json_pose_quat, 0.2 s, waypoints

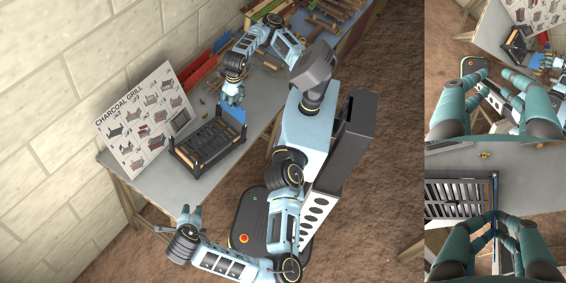R 329 -132 988, -7 4 -100, -48 -88 0, 0, tips 19 -6 130, 19 6 130, -19 5 131, -19 -7 130. L 302 433 1100, 13 -63 -77, 14 -75 64, 20, tips 19 18 131, 19 -18 131, -19 -18 131, -19 18 131. Base. Camera 142 840 2157, 15 -54 -83, -95 -31 3
{"right": {"position": [0.329, -0.132, 0.988], "rotation": [0.011, -0.968, 0.246, 0.040], "gripper": 0.000, "thumb": [0.019, -0.006, 0.130], "index": [0.019, 0.006, 0.130], "middle": [-0.019, 0.005, 0.131], "ring": [-0.019, -0.007, 0.130]}, "left": {"position": [0.302, 0.433, 1.100], "rotation": [0.339, 0.936, 0.089, 0.034], "gripper": 0.020, "thumb": [0.019, 0.018, 0.131], "index": [0.019, -0.018, 0.131], "middle": [-0.019, -0.018, 0.131], "ring": [-0.019, 0.018, 0.131]}, "base": [0.000, 0.000, 0.000]}

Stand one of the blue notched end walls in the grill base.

{"right": {"position": [0.329, -0.132, 0.982], "rotation": [0.012, -0.969, 0.246, 0.035], "thumb": [0.019, 0.021, 0.111], "index": [0.019, -0.034, 0.096], "middle": [-0.019, -0.035, 0.097], "ring": [-0.019, 0.032, 0.097]}}
